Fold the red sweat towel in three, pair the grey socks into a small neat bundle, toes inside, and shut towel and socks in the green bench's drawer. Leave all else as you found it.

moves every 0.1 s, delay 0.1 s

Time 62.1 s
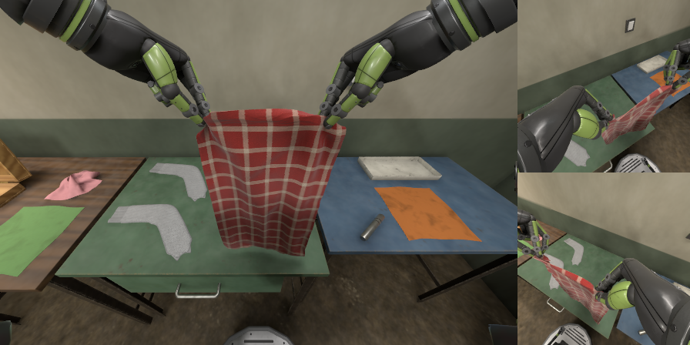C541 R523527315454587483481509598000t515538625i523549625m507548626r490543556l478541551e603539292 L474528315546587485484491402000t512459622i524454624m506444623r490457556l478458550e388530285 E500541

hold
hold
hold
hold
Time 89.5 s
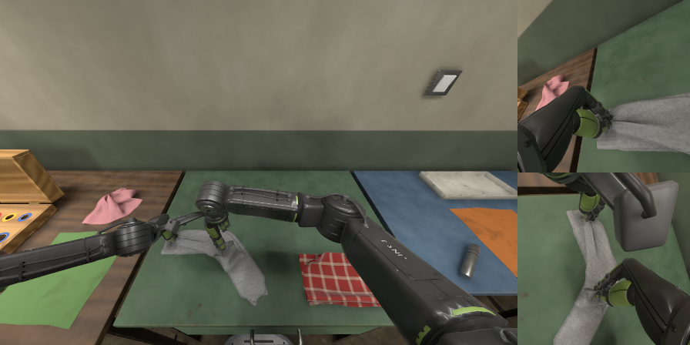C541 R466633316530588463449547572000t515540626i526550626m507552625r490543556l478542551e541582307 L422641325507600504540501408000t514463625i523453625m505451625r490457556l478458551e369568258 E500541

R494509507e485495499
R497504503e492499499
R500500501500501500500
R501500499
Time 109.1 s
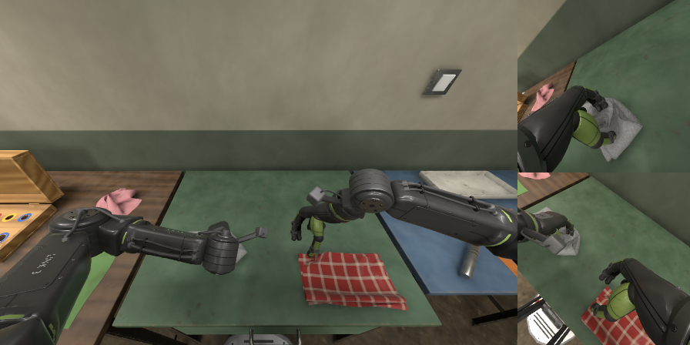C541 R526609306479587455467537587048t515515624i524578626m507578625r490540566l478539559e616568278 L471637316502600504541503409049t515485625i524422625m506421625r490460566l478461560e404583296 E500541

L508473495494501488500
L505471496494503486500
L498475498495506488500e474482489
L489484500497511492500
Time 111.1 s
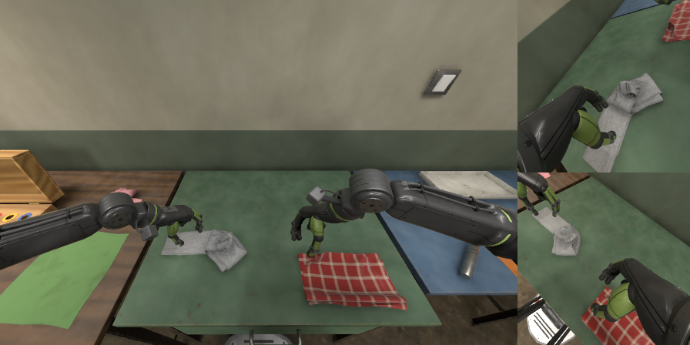C541 R526609306480587455467537587048t515515624i524578626m507578625r490540566l478539559e616568279 L440629320511599487435497424049t515485625i524422625m506421625r490460566l478461560e367562257 E500541

L480502502503520500500
L480503502502520500500
L480503502502520501500
L480503502503520501500
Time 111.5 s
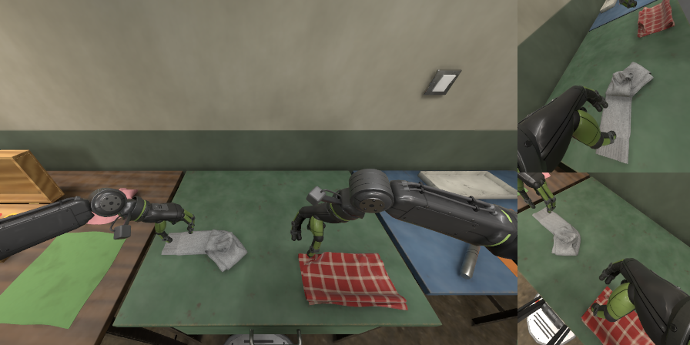C541 R526609306480587455467537587048t515515624i524578626m507578625r490540566l478539559e616568279 L431630322507599488416499446049t515485625i524422625m506421625r490460566l478461560e367562256 E500541

L480502502503520501500e502500506
L480502503502519501500e503500509
L481502503502518501500e503501508
L485502501502515500500
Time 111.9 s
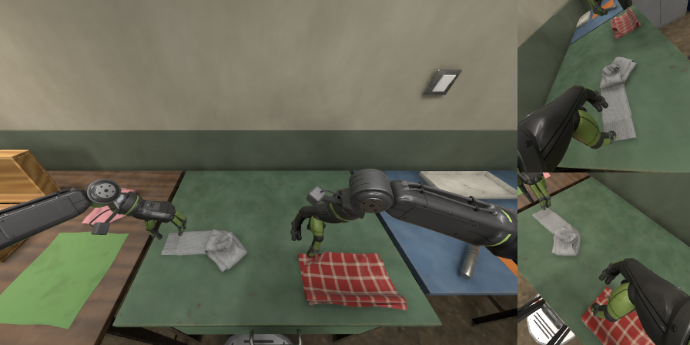C541 R526609306480587455467537587048t515515624i524578626m507578625r490540566l478539559e616568279 L422632323503599490404500472049t515485625i524422625m506421625r490460566l478461560e368562258 E500541

L490500501502511500500
L495500500501506501500
hold
L500499499
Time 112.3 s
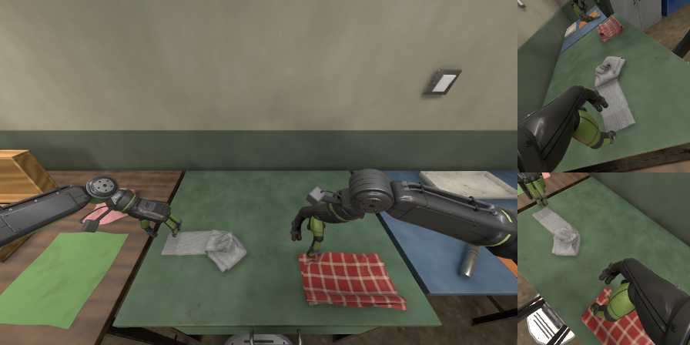C541 R526610306480587455467537587048t515515624i524578626m507578625r490540566l478539559e616568279 L418633324501600492401500485049t515485625i524422625m506421625r490460566l478461560e369563260 E500541

R501499499
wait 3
L501499499
hold
hold
L504506497500501499500
L506514496
L506521495
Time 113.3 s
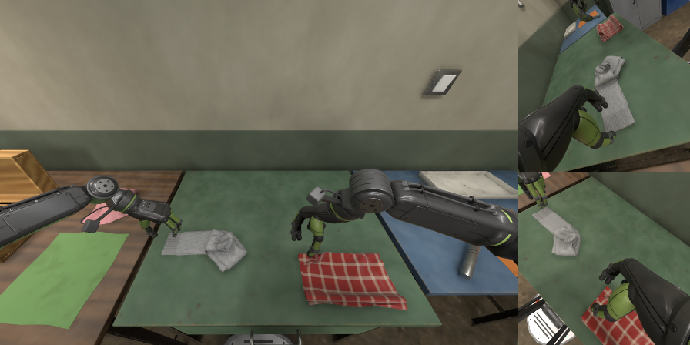C541 R526610306480587455467537587048t515515624i524578626m507578625r490540566l478539559e616568279 L419634323502600492401500486049t515485625i524422625m506421625r490460566l478461560e369564260 E500541

L505524496500501499500
L504520497
L502513498
hold
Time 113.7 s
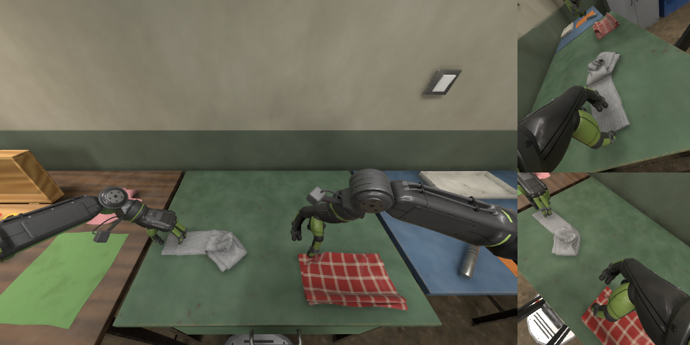C541 R526610306480587455467537587048t515515624i524578626m507578625r490540566l478539559e616568279 L421643322503600491401502487049t515485625i524422625m506421625r490460566l478461560e370567262 E500541

hold
L500500499
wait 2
L500501499
hold
L500502499
hold
Lm500500501
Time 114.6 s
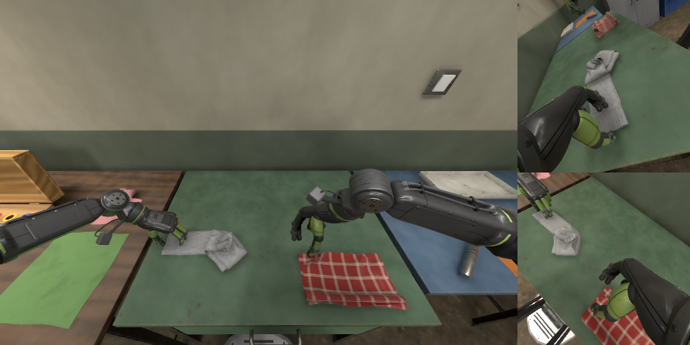C541 R526610306480587456467537587048t515515624i524578626m507578625r490540566l478539559e616568279 L421645322504600492401502487048t515485625i524422625m506422625r490460566l478461560e370568262 E500541

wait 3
Lt500499500
Lm500499502
hold
hold
L501503499t500495500i500505500m500505500
L502503499
L503503498t500495500i500505500m500505500
L502502498t500495500i500505500m500505500
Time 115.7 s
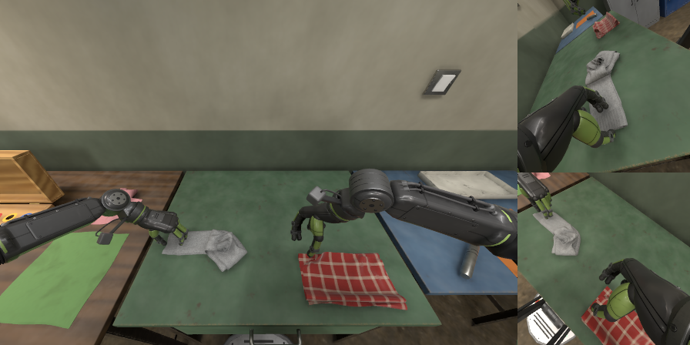C541 R526610306480587455467537587048t515515624i524578626m507578625r490540566l478539559e616568279 L422645323504600492401503487042t515482625i524426625m507425625r490460566l478461560e370568263 E500541

L502502498i500505500
L503502498t500495500i500505500m500504501
L503502498t500494500i500505500m500504501
L503502498t500494500i500505500m500504501
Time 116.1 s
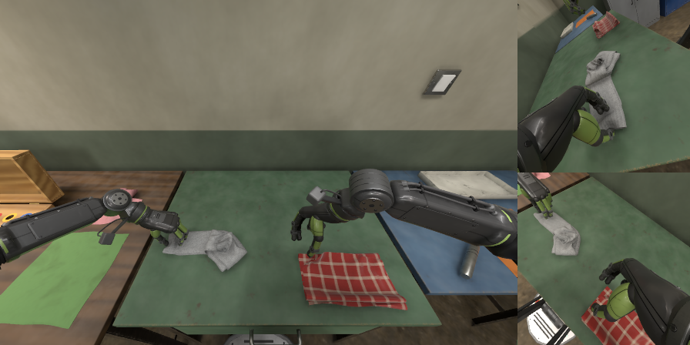C541 R526610306480587455467537587048t515515624i524578626m507578625r490540566l478539559e616568279 L423645322503600492401502487033t515479625i524431626m507430625r490460566l478461560e370568263 E500541

L503502498t500494500i500505500m500504501
L503502498t500494500i500506500m500504501
L503502498t500494500i500506500m500504501
L503502498t500494500i500506500m500504501
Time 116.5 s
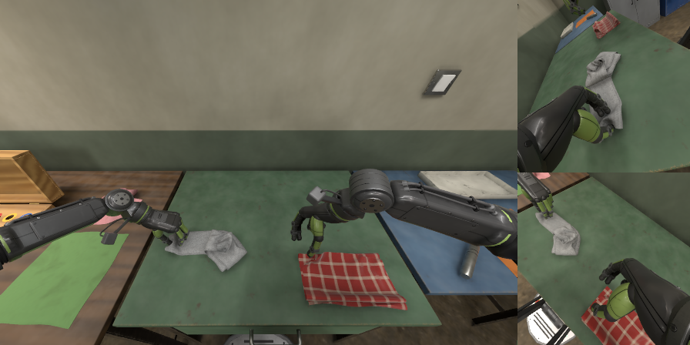C541 R526610306480587455467537587048t515515624i524578626m507578625r490540566l478539559e616568279 L424645322503600492401502487020t515472625i524438626m507436625r490460566l478461560e370569263 E500541

L502502498t500493500i500506500m500504501
L502502498t500493500i500506500m500504501
L503502498t500493499i500506499m500504500
L503503498t500493499i500507499m500504500
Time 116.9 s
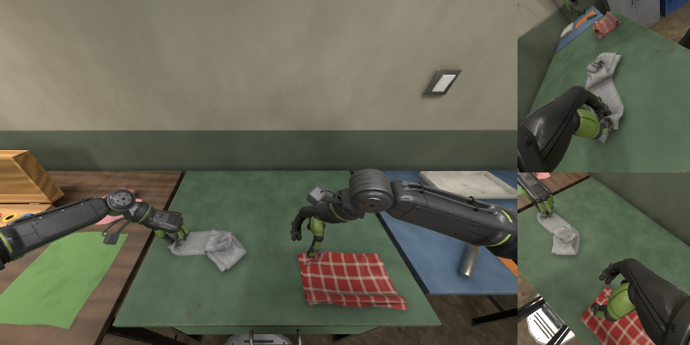C541 R526610306480587455467537587048t515515624i524578626m507578625r490540566l478539559e616568279 L425644322503600492401502487006t515465625i524445626m506442625r490460566l478461560e371569264 E500541

L502502498t500492499i500506499m500504501
L503502498i499506499
Lt500494499m500504501
Lt500496498i499503499m500504500
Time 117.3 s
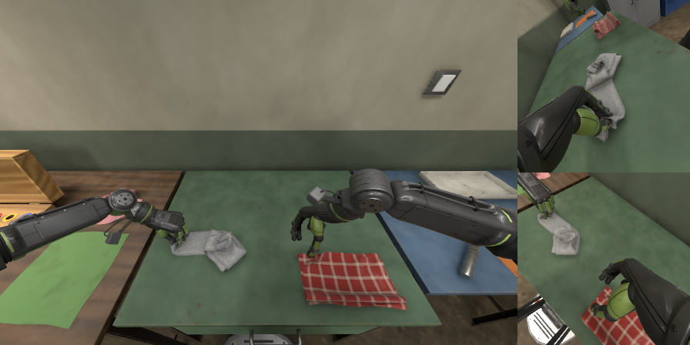C541 R526610306480587456467537587048t515515624i524578626m507578625r490540566l478539559e616568279 L427644323503600492401502487000t515463626i525450626m506447625r490460566l478461560e371569264 E500541

Lt500493498m500500501
Lt501482495i498507498m499504498r500500499l501500499
L499503498t503472489i496511495m499508495r500500497l501500497
Lt504465484i494515493m499512493
